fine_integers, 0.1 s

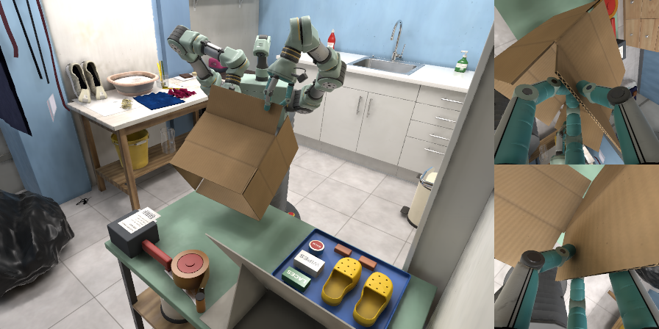R 451 -46 1063, 47 -8 -88, -19 -98 -1, 0, tips 0 -10 146, 6 5 146, -5 5 146. L 603 161 1202, 33 -29 -90, 91 -17 39, 2, tips 0 8 146, 11 -7 142, -1 -6 144. Base. Camera 1539 355 1544, -83 -23 -50, -28 96 1
45136,-4599,106315,29919,-2831,7690,24,0,-989,14649,593,466,14631,-514,464,14581,60297,16066,120213,21072,16776,1108,227,0,799,14598,1107,-697,14243,-75,-629,14403,0,0,0

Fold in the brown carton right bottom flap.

45050,-6966,111863,30437,-1243,6786,147,0,374,13913,-1008,-549,13524,954,-556,13496,60157,15003,122600,20284,18305,1295,0,0,-455,13941,382,-284,13835,790,505,13615,0,14,-2
